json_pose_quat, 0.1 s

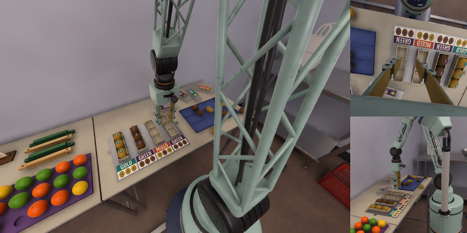R 470 -9 982, 0 4 -100, -2 100 4, 57. Base. Head -30 46. Camera 50 170 1493, 60 -35 -72, -50 -87 0
{"arm": {"position": [0.470, -0.009, 0.982], "rotation": [0.001, -0.009, 1.000, 0.018], "gripper": 0.057}, "base": [0.000, 0.000, 0.000], "head": [-0.522, 0.803]}

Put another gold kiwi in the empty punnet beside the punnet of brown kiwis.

{"arm": {"position": [0.473, -0.066, 0.982], "rotation": [0.002, -0.012, 1.000, 0.002]}}
